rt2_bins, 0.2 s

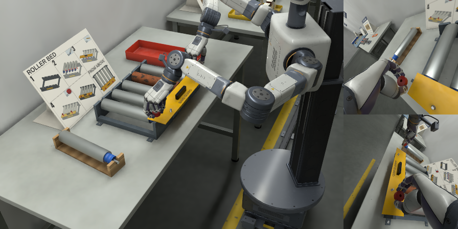R 457 -20 143, 0 0 -100, 74 68 0, 24, tips 15 26 124, 24 65 125, 6 65 125, -10 43 56, -22 41 51. L 652 283 142, -1 1 -100, -90 -44 1, 24, tips 16 -27 124, 24 -66 126, 6 -66 125, -10 -43 56, -22 -41 51. Base. Camera 630 1476 1032, -2 -80 -60, -100 7 -5

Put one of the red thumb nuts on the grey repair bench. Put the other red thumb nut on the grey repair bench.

0 125 120 128 128 128 98 233 128 131 126 128 127 128 128 127 127 128 128 128 128 128 128 144 147 126 129 126 110 233 128 124 126 127 131 127 128 130 127 128 128 128 128 128 128 128 128 128
